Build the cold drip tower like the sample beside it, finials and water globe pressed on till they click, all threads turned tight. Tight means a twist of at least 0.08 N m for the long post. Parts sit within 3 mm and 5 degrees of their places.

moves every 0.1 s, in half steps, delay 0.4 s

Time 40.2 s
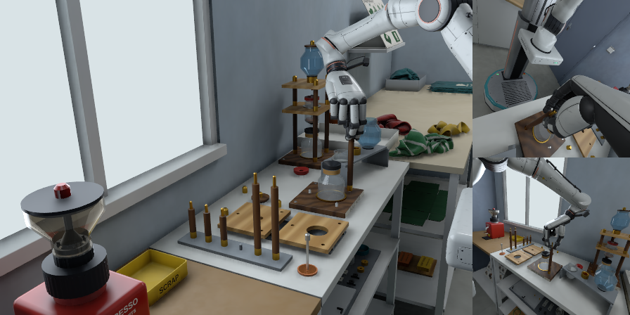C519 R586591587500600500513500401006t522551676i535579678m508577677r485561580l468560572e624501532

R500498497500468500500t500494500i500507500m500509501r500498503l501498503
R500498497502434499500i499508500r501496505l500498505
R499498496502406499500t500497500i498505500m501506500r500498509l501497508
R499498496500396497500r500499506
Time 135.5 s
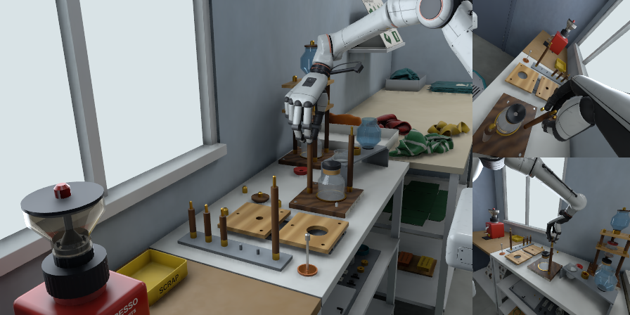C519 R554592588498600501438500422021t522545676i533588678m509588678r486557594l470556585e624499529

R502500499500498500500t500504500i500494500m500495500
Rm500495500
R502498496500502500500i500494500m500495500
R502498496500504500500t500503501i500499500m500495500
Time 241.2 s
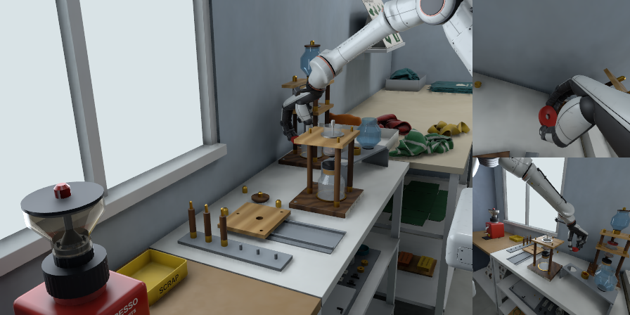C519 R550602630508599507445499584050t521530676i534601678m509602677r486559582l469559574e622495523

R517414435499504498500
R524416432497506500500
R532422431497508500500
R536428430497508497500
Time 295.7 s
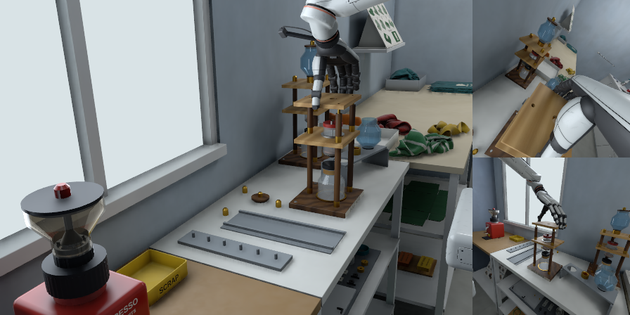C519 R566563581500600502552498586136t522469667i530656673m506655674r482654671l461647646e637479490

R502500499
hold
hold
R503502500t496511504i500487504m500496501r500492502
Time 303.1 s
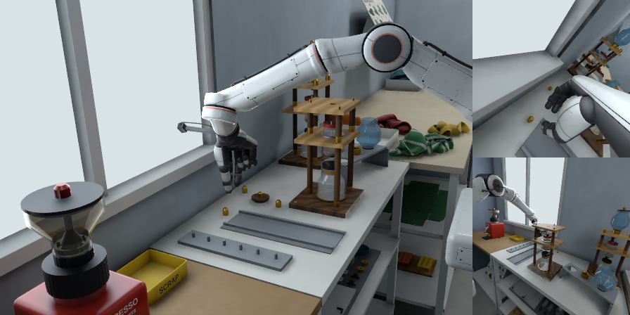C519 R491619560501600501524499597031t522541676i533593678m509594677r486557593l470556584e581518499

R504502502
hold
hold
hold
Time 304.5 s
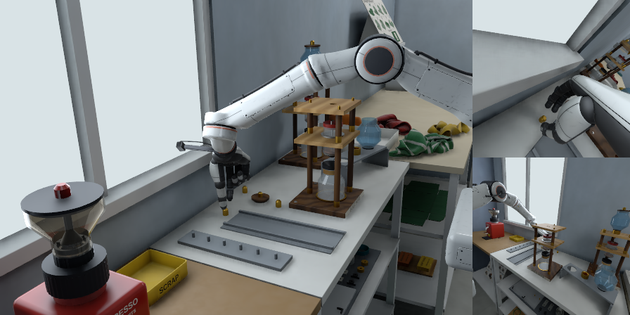C519 R486631562500600500511500599037t522538677i534596678m509596678r486557594l470556584e578525501

R503514500t500504500i499493500m500495500
R503508500t500504500i499493500m500495500
Rt499504500i500493499m500495500
Rt499504500i500493499m500495500
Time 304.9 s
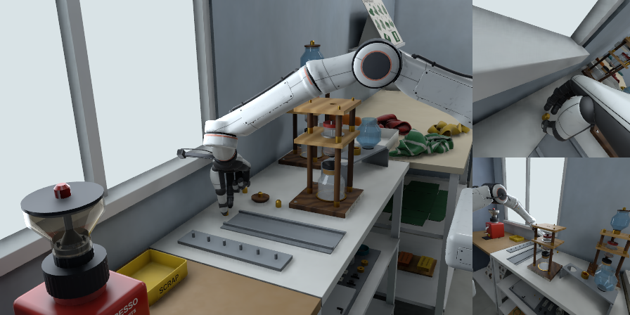C519 R486637562500600500511500599021t522544677i534586679m509589678r486557594l470556584e577527501

Rt500499500i500498499m500495500
Rt501502500i499499500m500499500
Rt501508498i499497499m500498499r500500499l500500499
Rt501514496i499494498m500497498r500500496l501500496
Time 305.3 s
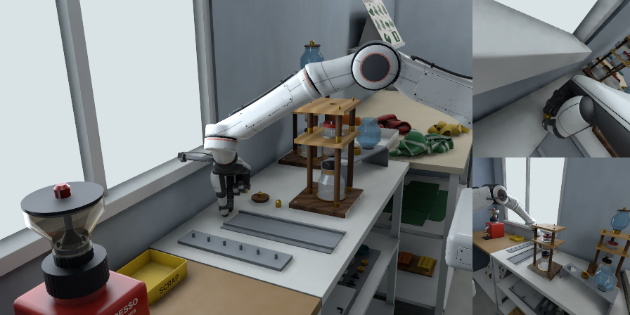C519 R486639562500600500511500599011t521548677i534579679m509582678r486557594l470556584e576528501

R503486500m499496497l501501496
R504470502t501512497i499493498m499494498r500500496l501501496
R514442504t501512497i498493498m499493498r500500496l501501496
R528420509r500500496
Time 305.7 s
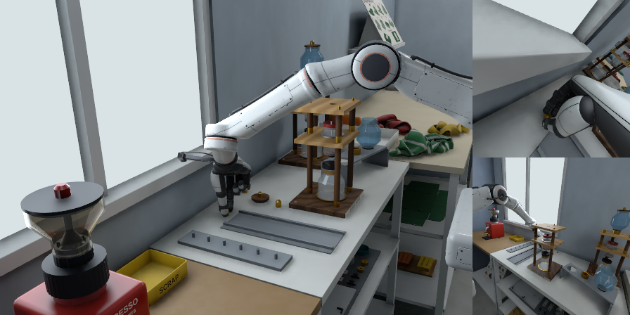C519 R486639562500600500511500599009t521549677i534578679m509581678r486557593l469556584e576528501

R538402513m500494497r500501496l500501497
R545402515t501513496i498493497m500493496r500501496l500501497
R547398516t501515495i498492497r500501496l500501497
R547402516m500492496r499501496l500501497
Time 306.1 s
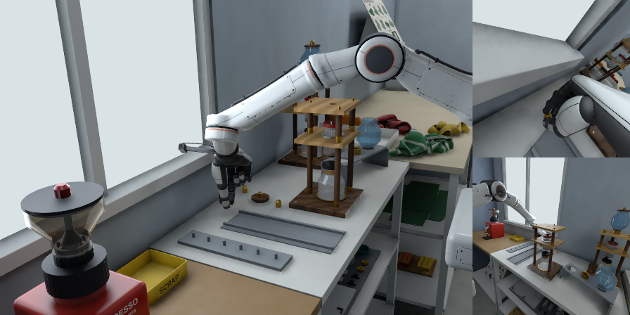C519 R488630562500600500511500599006t521551677i534577678m508581679r486557588l470557578e578524501

R547398516l500501497
R548398518r499502498
R549400517
R551404515500502497500
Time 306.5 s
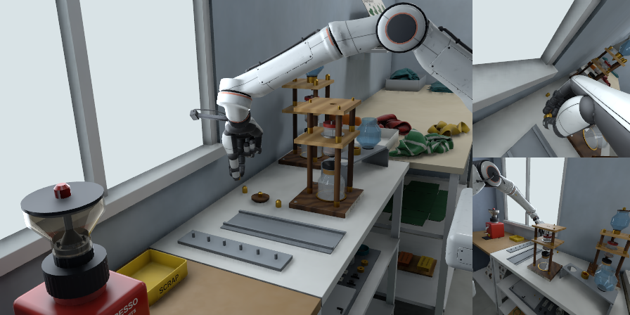C519 R497609565499600500511500599006t521551677i534576678m508581678r486558583l470558575e589509500

R555406517r500502499
R562408517
R567412516
R572416516
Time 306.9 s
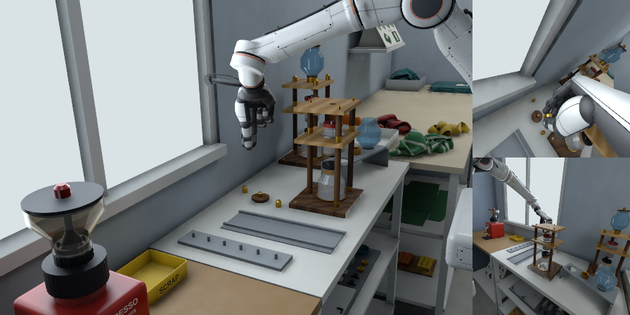C519 R507587569499600500511500599006t521551676i534577678m509581678r486560580l469559572e601497499

R578422517499502498500
R583426518
R587430515
R589432515
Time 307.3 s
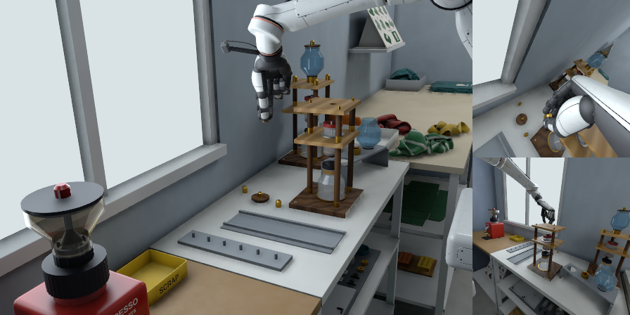C519 R520567573500600500511500599006t521551676i534577678m509581678r486561580l469559572e613488496

R591438517502502499500
R593446517
R599462518499502498500
R606480520
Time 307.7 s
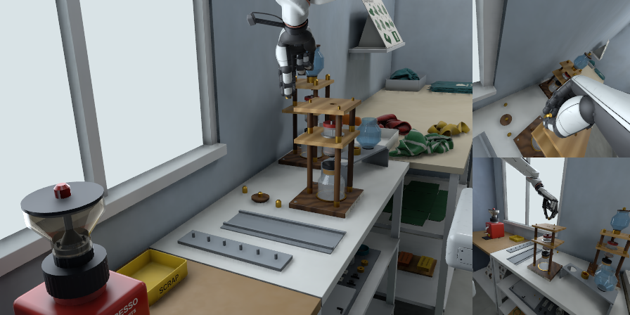C519 R538551576499600500512500599006t521551676i534577678m509581678r486561580l469559572e628481493

R603504522
R603524522500502497500
R598538523
R589542521502502499500
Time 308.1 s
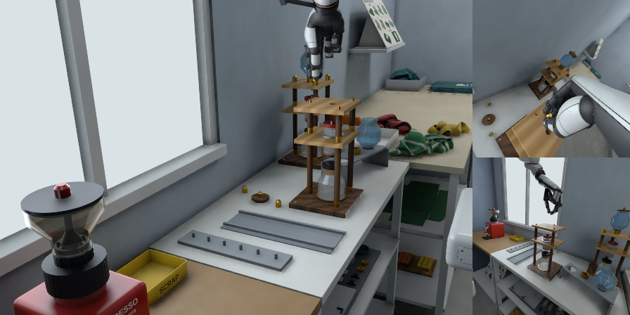C519 R559542581499600500513500599006t521551676i534577678m509581678r486561580l469559572e642478487

R560544514
R525540506502502499500
R507526502
Rt501512497m500493497
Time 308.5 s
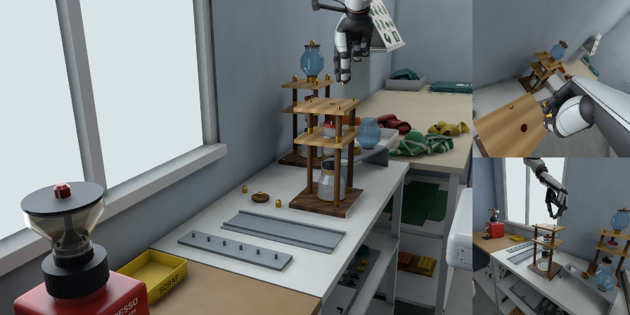C519 R578546585499600499514501599006t521551676i534577678m509581678r486561580l469559572e653476479

R500498500t501511497i498494498m500494497
Rt501510497
Ri499494498
hold
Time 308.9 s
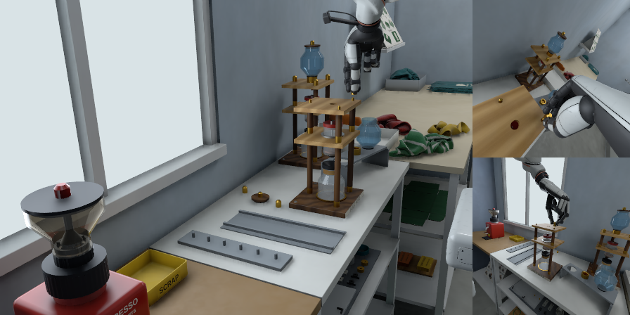C519 R587555587500600500515500599006t521551676i534576678m509581678r486561580l469559572e655476477

R499500498
hold
hold
hold
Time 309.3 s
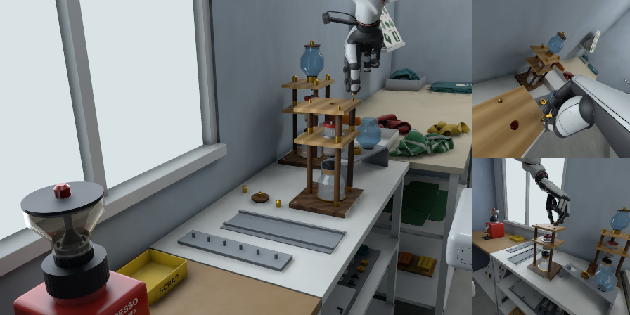C519 R586555587500600500515500599006t521551677i534576678m509581678r486561580l469559572e655476477

R500502497
R497504497
R499504498
R502504499
R502502499
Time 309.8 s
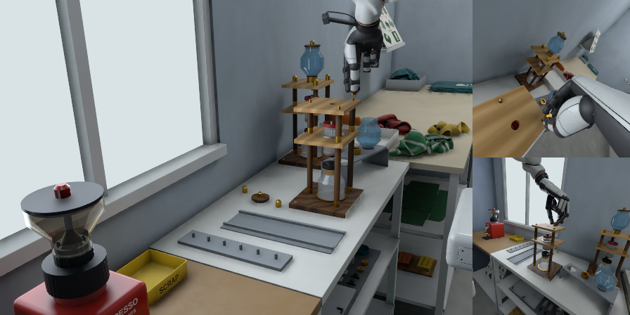C519 R586555587500600500515500599006t521551677i534576678m509581678r486561580l469559572e655476477

hold
hold
hold
R500500500
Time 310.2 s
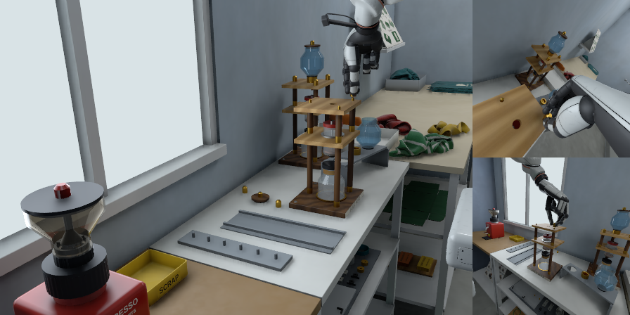C519 R586556587500600500515500599006t521550677i534576678m509581678r486561580l469559572e655476477

R500504500
R500508500
R502512499
R502514499
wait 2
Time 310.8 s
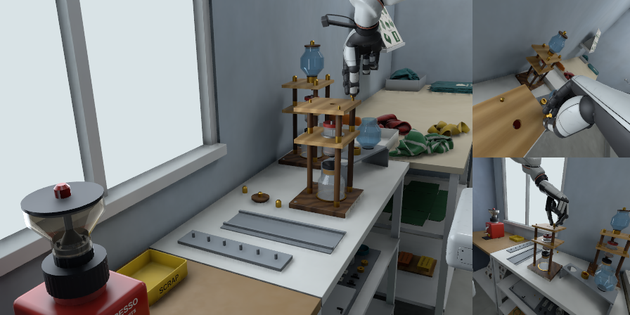C519 R586557587500600500515500599006t521551677i534576678m509581678r486561580l469559572e655476478

R502500499
hold
hold
hold
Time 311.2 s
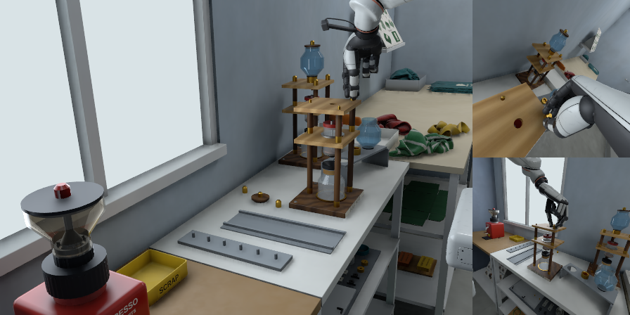C519 R586559587500600500515500599006t521550677i534576678m509580678r486561580l469559572e654476478

Rt500505499i499497499m500497499
R502502499t501500500i500499500m500499500
Rt500499500i500501500m500501500
R502498499t500499500i500502500m500502500
R502486499t500498500i500503500m500503500
R503476497t500497500i500503500m500503500
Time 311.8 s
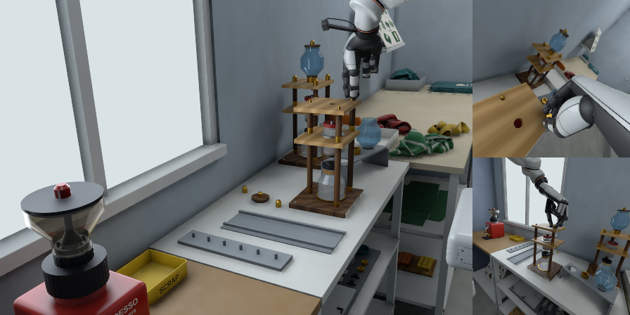C519 R586559587500600500515500599006t521550677i534576678m509581678r486561580l469559572e654476478

R503480497t500494500i500511500m500507500r500497504l501498505
Rt500497500i499509500m500504500r500495505l500498505
Rr500499507l501498508
Rt501501500r500499505l501499506
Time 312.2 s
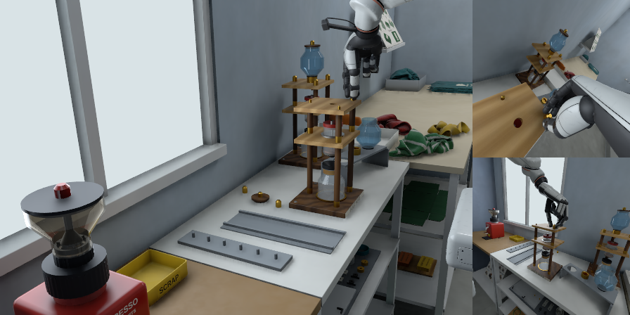C519 R586558587500600500515500599011t521548677i535578678m509583678r486561580l469559572e655476477

Rt501506500i500496500m500497500r500500509l501499507
R502500499t501507500i500494500m500495500
R502502499t500507500i500494500m500495500
Rt500506500i500493500m500495500
